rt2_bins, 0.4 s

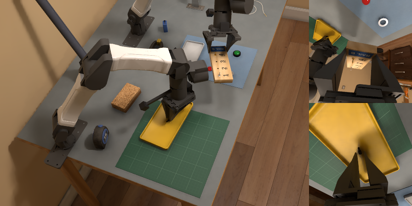R 377 -93 22, -4 -7 -100, -89 46 0, 17. L 468 159 138, 11 -49 -87, 89 44 -14, 59. Camera 755 -713 1071, -34 50 -80, 90 41 -13

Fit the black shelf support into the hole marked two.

0 129 129 126 129 127 128 198 128 128 128 128 128 128 87
